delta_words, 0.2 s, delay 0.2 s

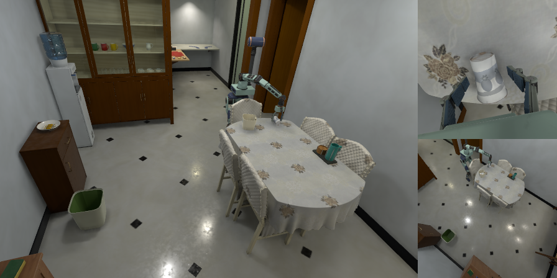R 886 1219 2336, 0 100 1, -97 0 -24, 104. Base. Camera 2031, 3 55 83, 100 -6 0

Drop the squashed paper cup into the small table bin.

R down 5 close 40 B500500500
